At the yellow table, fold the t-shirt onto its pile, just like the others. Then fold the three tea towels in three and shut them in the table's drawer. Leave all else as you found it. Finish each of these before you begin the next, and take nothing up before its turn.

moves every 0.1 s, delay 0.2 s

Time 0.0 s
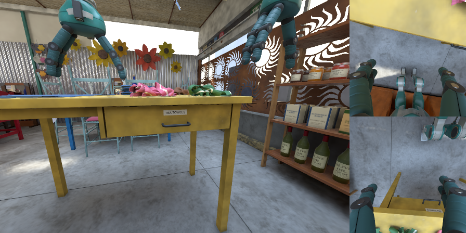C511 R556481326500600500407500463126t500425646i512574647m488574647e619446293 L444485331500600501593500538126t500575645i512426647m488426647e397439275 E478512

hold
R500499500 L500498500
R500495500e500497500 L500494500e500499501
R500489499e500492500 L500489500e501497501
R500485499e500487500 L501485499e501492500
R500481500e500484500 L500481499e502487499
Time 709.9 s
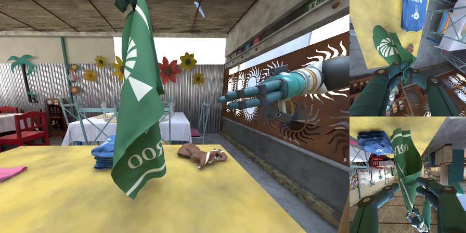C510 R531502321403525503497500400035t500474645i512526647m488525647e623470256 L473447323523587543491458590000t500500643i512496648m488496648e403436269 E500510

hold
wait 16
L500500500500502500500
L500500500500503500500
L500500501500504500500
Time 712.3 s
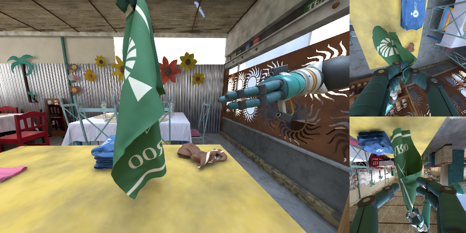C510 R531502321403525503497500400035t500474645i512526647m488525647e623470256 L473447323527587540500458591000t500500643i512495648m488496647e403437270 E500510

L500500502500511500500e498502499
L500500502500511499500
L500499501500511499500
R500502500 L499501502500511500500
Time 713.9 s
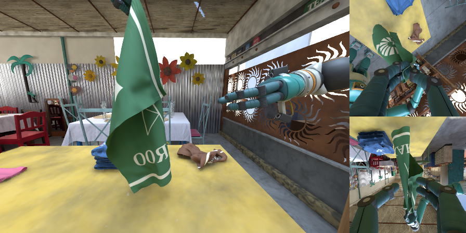C510 R531503321403525503497500400035t500474645i512526647m488525647e623470256 L473448325546587516554458573000t500500644i512496648m488496647e406443274 E500510

L500500500500504500500
hold
hold
hold
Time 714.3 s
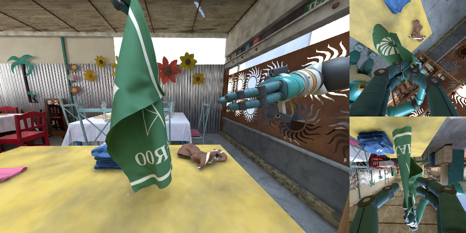C510 R531503321403525503497500400035t500474645i512526647m488525647e623470256 L474448326547587513558458570000t500500644i512496647m488496647e407444275 E500510

hold
hold
hold
hold
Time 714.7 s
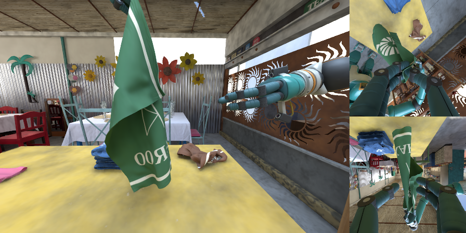C510 R531503321403525503497500400035t500474645i512526647m488525647e623470256 L474448326547587513558458570000t500500644i512496647m488496647e407444275 E500510

hold
hold
hold
hold
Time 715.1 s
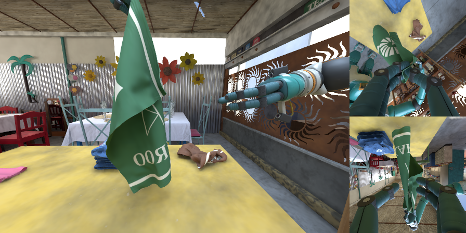C510 R531503321403525503497500400035t500474645i512526647m488525647e623470256 L474448326547587513558458570000t500500644i512496647m488496647e407444275 E500510

hold
hold
hold
hold
hold
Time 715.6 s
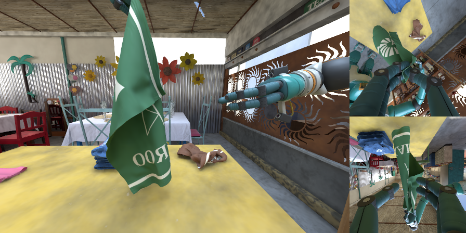C510 R531503321403525503497500400035t500474645i512526647m488525647e623470256 L474448326547587513558458570000t500500644i512496647m488496647e407444275 E500510

hold
L500499500
hold
hold
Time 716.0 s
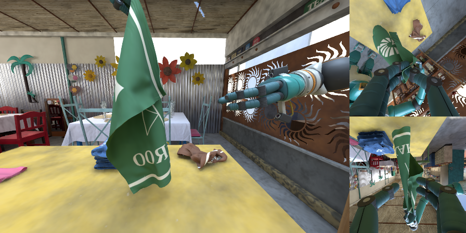C510 R531503321403525503497500400035t500474645i512526647m488525647e623470256 L473448326547587513558458570000t500500644i512496647m488496647e407444275 E500510

hold
hold
hold
hold
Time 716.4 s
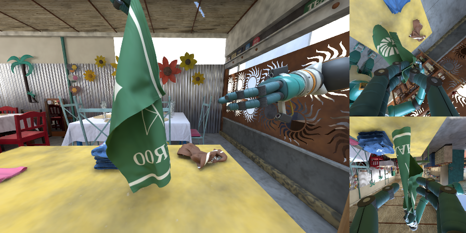C510 R531503321403525503497500400035t500474645i512526647m488525647e623470256 L473448326547587513558458570000t500500644i512496647m488496647e407444275 E500510

hold
hold
hold
hold
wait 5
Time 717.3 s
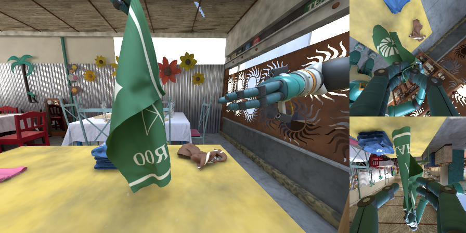C510 R531503321403525503497500400035t500474645i512526647m488525647e623470256 L473447326547587513558458570000t500500643i512496647m488496647e407444275 E500510

hold
hold
hold
hold
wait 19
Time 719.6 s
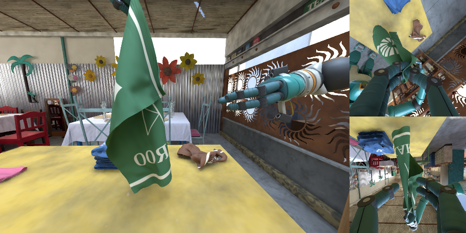C510 R531503321403525503497500400035t500474645i512526647m488525647e623470256 L473448326547587513558458570000t500500643i512496647m488496647e407444275 E500510

hold
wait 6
R498496500500501501500
R495493499
R492489498500501500500 L500500500
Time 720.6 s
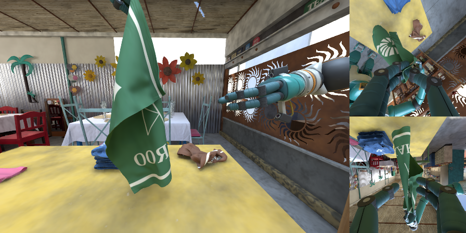C510 R531502321403524504496500400035t500474645i512526647m488525647e623470256 L473448326547587513558458570000t500500643i512496648m488496647e407444275 E500510

R488485497500502500500
R484481496500502500500
R480480496500502500500
R477481496500503500500
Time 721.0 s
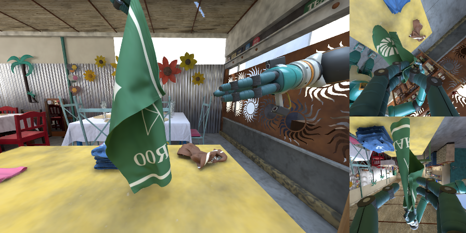C510 R525495320403524506494500400035t500474645i512526647m488525647e623467256 L474448326547587513558458570000t500500643i512496648m488496647e407444275 E500510

R474485495500504500500
R472489495500504500500
R471494495500503500500
R470499497500503500500
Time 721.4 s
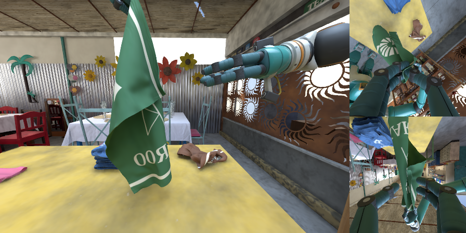C510 R513489318404524511488500401035t500474645i512526647m488525647e621464257 L474448326547587513558458570000t500500643i512496648m488496647e407444275 E500510

R471503499500503500500
R475505501500503500500
R481506502500503500500
R486506501
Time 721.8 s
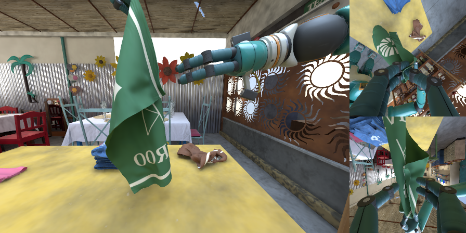C510 R502491318404524516484500401035t500474645i512526647m488525647e616463263 L473448326547587513558458570000t500500643i512496648m488496647e407444275 E500510

R490504500500501500500
R495503500
R498501500
hold
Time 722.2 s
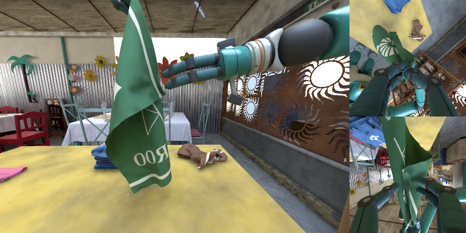C510 R498492318405524517483500402035t500474645i512526647m488525647e614464265 L474448326547587513558458570000t500500643i512496648m488496647e407444275 E500510

hold
R498500501
R495501502
R491503502
R488503502
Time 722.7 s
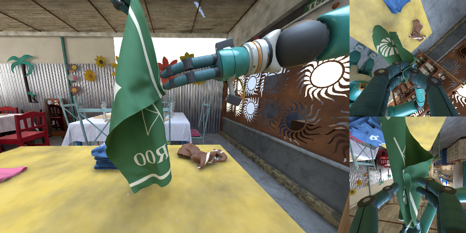C510 R497493319404524517483500402035t500474645i512526647m488525647e613465266 L473448326547587513558458570000t500500643i512496648m488496647e407444275 E500510

R487503503
R487503503
R490503503
R494502502
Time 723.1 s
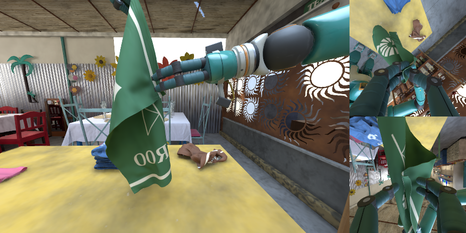C510 R491494320405525517483500401035t500474645i512526647m488525647e609465270 L473448326547587513558458570000t500500643i512496648m488496647e407444275 E500510

R497501501
hold
hold
hold
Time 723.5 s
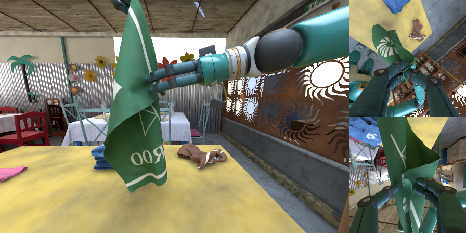C510 R490494320405525517483500402035t500474645i512526647m488525647e608466271 L474448326547587513558458570000t500500643i512496648m488496647e407444275 E500510

hold
hold
hold
hold
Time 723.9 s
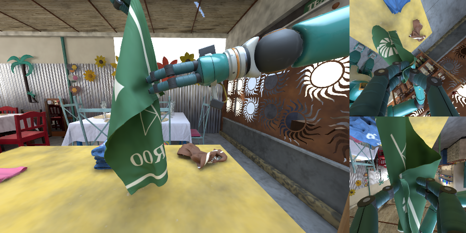C510 R490494320405525517483500402035t500474645i512526647m488525647e608466271 L474448326547587513558458570000t500500643i512496648m488496647e407444275 E500510

hold
hold
hold
hold
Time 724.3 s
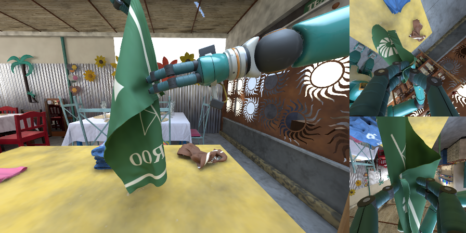C510 R490494320405525517483500402035t500474645i512526647m488525647e608466271 L473448326547587513558458570000t500500643i512496648m488496647e407444275 E500510

hold
hold
hold
hold
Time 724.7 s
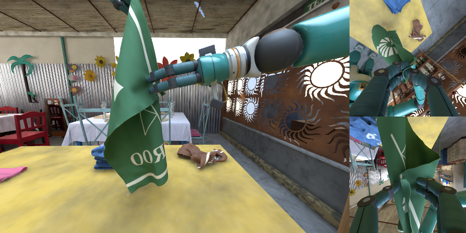C510 R490494320405525517483500402035t500474645i512526647m488525647e608466271 L473448326547587513558458570000t500500643i512496648m488496647e407444275 E500510

hold
hold
hold
hold
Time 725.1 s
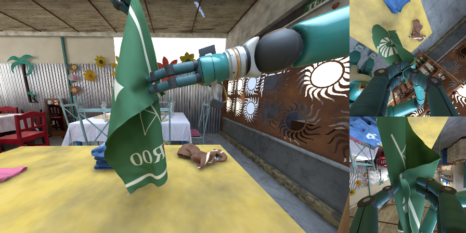C510 R490494320405525517483500402035t500474645i512526647m488525647e608466271 L473448326547587513558458570000t500500643i512496648m488496647e407444275 E500510

hold
hold
hold
hold
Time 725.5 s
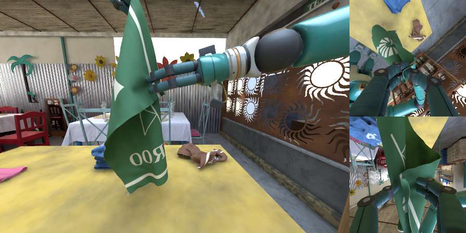C510 R490494320405525517483500402035t500474645i512526647m488525647e608466271 L473448326547587513558458570000t500500643i512496648m488496647e407444275 E500510

hold
R501499500t500504500i500495500m500496500
R503499500t500505500m500495500
Rt500505500i500494500m500495500
Rt500505500i500494500m500495500
Rt500505500i500494500m500495500
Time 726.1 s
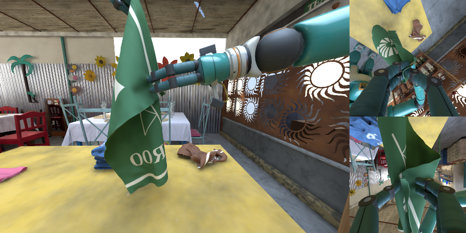C510 R491494320405525517483500402026t500478645i512521647m488521647e608466271 L474448326547587513558458570000t500500643i512496648m488496647e407444275 E500510

Rt500505500i500494500m500495500
Rt500505500i500494500m500495500
Rt500505500i500494500m500495500
Rt500505500i500494500m500495500
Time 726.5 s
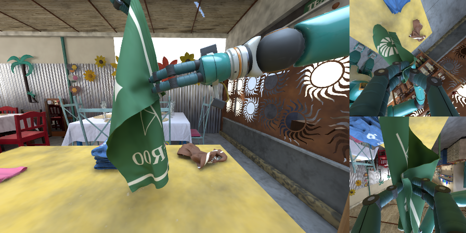C510 R491494320405525517483500402015t500483645i512515647m488516647e608466271 L473448326547587513558458570000t500500643i512496648m488496647e407444275 E500510

Rt500505500i500494500m500495500
Rt500505500i500494500m500495500
Rt500505500i500494500m500495500
Rt500505500i500494499m500495500
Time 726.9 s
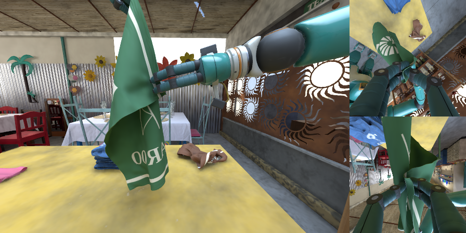C510 R491494320405525517483500402001t500490645i512507647m488510647e608466271 L473448326547587513558458570000t500500643i512496648m488496647e407444275 E500510

Rt500505500i500495499m500495500
Rt500506500m500494500
Rt500502499m500493499
Rt500511495i500489496m500491496
